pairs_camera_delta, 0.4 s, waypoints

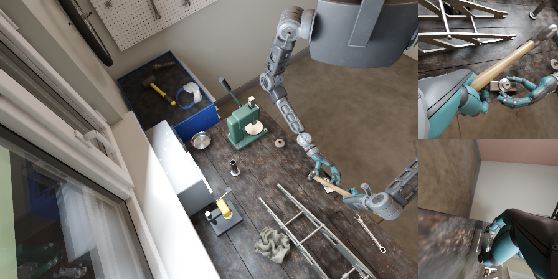R 569 202 1199, -8 100 -1, 93 8 -37, 55, tips 16 24 126, 20 81 126, 4 106 126, -13 107 121. L 625 215 1072, 36 -41 84, 52 -66 -54, 0, tips 8 -66 107, 14 -32 94, 5 -51 67, -10 -37 60. Base. Camera 1243, -20 -52 -83

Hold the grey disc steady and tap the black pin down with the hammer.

R: position x=+1 y=+0 z=+0 grip=-15 thumb thumb_x=+3 thumb_y=+13 thumb_z=-2 index index_x=+0 index_y=-13 index_z=-2 middle middle_x=+0 middle_y=+0 middle_z=+0 | L: position x=+1 y=+0 z=-1 rotation rx=+0.2 ry=-0.8 rz=+0.5 thumb thumb_x=+9 thumb_y=-15 thumb_z=-13 index index_x=-4 index_y=+3 index_z=-9 middle middle_x=+0 middle_y=+0 middle_z=-4 ring ring_x=+0 ring_y=-2 ring_z=-5 | base forward=+0 left=+0 turn_left=+0.0
